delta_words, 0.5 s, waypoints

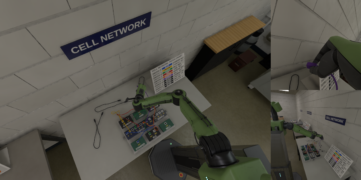R 54 966 478, -2 83 56, 36 -51 78, 1, tips 17 34 124, 16 55 125, 7 45 63, -10 43 56. Base. Camera 2116, 2 91 42, 100 -2 0

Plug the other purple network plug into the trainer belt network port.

R right 17 up 17 near 12 tipaway 3 ccw 12 tipright 18 close 1t503522492i504480490m500500500r500500500 B500500500
